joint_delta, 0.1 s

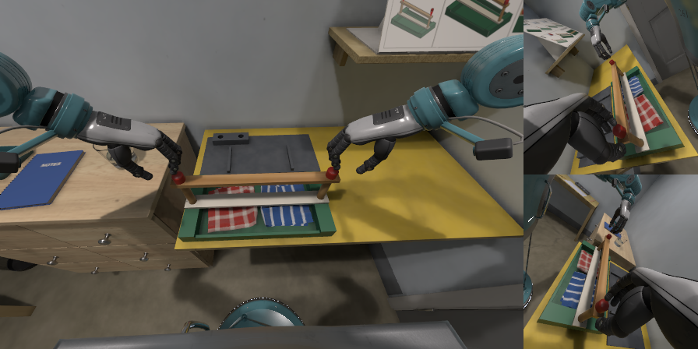R joints 107 71 -82 127 106 -63 -12, 422 -199 195, 0 0 -100, 38 93 0, 32, tips 15 23 125, 21 70 125, 4 71 125. L joints 108 71 -84 127 107 -62 -13, 422 202 195, 0 0 -100, -37 93 0, 33, tips 15 -23 124, 22 -71 125, 4 -70 125. Torso joints 212. Base. Head -2 52. Camera 184 -3 478, 62 -2 -79, -4 -100 0

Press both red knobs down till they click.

R507498507497509491502518t500489500i500512500m500511500 L507498507496509490502521t500513500i500488500m500487500 B500500500 E500499
